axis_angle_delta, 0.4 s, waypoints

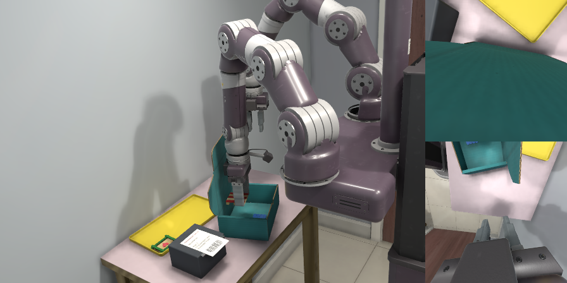R 445 -182 232, 1 0 -100, 94 35 1, 30. L 358 54 105, 0 1 -100, 35 -94 -1, 55. Base. Camera -319 947 777, 60 -70 -39, -79 -61 -12

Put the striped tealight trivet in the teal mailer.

right position: 0.0 0.0 0.0
left position: 0.3 -0.2 -2.1; rotation: -0.85 -0.20 0.49 0.6; gripper: 5.0
base: 0.0 0.0 0.0
